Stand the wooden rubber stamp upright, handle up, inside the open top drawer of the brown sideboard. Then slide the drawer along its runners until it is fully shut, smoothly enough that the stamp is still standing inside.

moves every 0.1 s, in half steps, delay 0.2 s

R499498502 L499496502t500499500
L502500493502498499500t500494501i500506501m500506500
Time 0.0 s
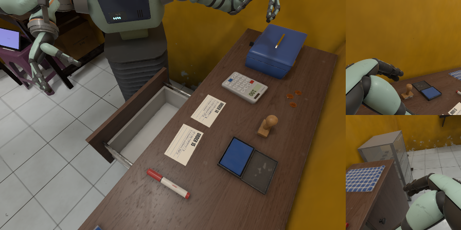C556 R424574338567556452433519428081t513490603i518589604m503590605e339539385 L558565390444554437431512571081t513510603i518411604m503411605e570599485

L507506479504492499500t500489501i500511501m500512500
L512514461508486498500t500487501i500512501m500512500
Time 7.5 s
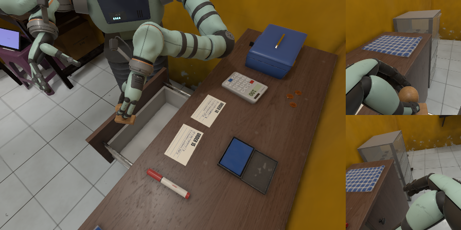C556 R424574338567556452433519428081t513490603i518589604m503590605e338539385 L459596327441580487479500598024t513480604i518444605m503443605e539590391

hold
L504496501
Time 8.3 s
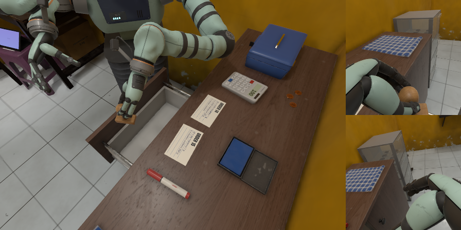C556 R424574338567556452433519428081t513490603i518589604m503590605e338539385 L459596327441580488479500598024t513480604i518444606m503443605e539590392

Le524428495
Lt501485496i499510497m501505498e517432495
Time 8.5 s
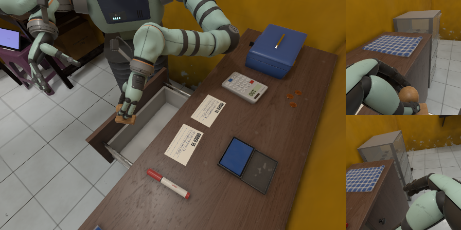C556 R424574338567556452433519428081t513490603i518589604m503590605e338539385 L459596327441580487479500598024t513480604i518444606m503443605e542585391

Lt501484496i499511497m501506498e510456497
Lt501483496
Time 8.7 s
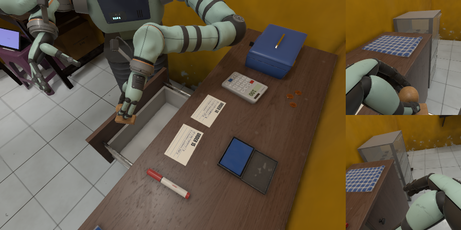C556 R424574338567556452433519428081t513490603i518589604m503590605e338539385 L459596327441580487479500598024t513480604i518444606m503443605e544577391

Lt501486496i500510497m500505498
Lt501488498i500508498m500504499
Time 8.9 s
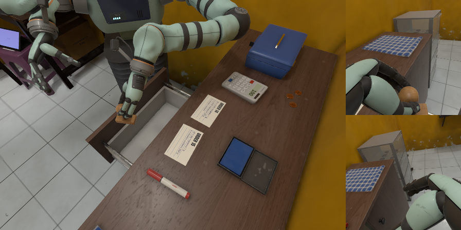C556 R424574338567556452433519428081t513490603i518589604m503590605e338539385 L459596327441580487479500598024t513480604i517444606m504443605e546572390

hold
Le500494500
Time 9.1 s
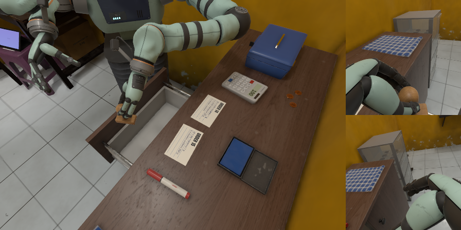C556 R424574338567556452433519428081t513490603i518589604m503590605e338539385 L459596327441580487479500598024t513480604i518444606m504443605e546572390

Lt501488497m500504498e504466499
Le504440499
